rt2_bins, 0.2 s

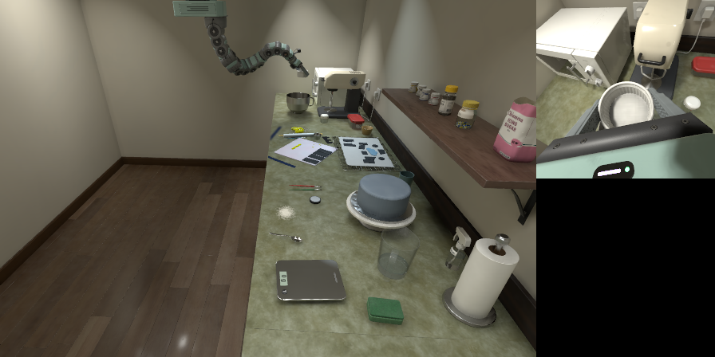R 750 235 1245, 62 35 -70, 49 -87 0, 89. Base. Camera 603 -2314 1727, -5 86 -50, 100 6 0

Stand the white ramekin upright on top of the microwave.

0 128 128 128 128 128 128 93 127 160 128
